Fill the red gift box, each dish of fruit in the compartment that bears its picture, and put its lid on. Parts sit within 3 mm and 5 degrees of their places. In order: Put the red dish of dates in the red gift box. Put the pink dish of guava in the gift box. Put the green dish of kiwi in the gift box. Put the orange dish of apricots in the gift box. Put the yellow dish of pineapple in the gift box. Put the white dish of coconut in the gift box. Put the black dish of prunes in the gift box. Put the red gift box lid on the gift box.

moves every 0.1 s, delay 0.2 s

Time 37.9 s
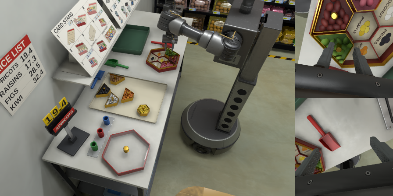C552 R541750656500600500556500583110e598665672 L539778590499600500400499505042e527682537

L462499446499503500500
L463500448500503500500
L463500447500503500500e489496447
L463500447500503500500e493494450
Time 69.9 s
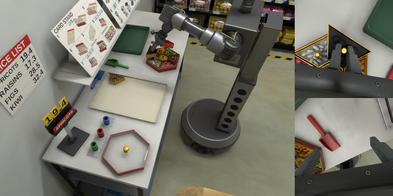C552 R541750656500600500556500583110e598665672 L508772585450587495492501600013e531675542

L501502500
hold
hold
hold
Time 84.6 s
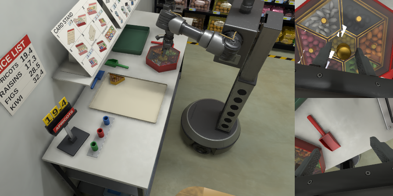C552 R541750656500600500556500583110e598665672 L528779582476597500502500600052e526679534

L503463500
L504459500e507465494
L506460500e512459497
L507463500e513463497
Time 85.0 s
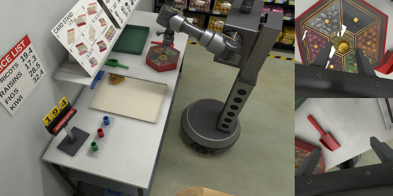C552 R541750656500600500556500583110e598665672 L528768582476597500502500600052e527671533

L506470500e509473495
L504477500500500500500
L502486500
L501492499
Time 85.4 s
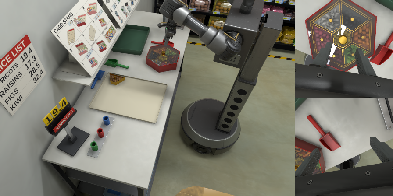C552 R541750656500600500556500583110e598665672 L531753582476597500502500600052e531657531

hold
hold
hold
hold
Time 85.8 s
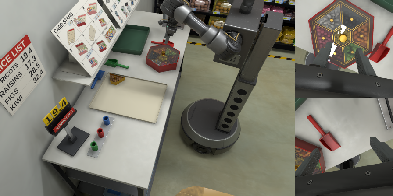C552 R541750656500600500556500583110e598665672 L532749582476597501502500600052e532654530

hold
hold
hold
hold
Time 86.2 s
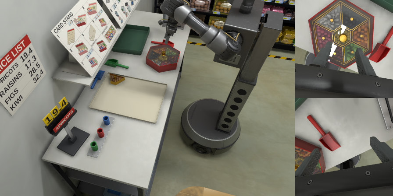C552 R541750656500600500556500583110e598665672 L532749582476597500502500600052e532654530

hold
hold
hold
hold
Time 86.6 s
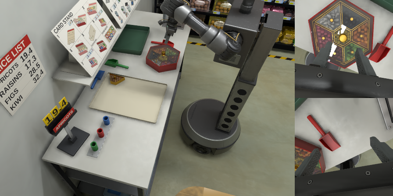C552 R541750656500600500556500583110e598665672 L532749582476597500502500600052e532654530

done
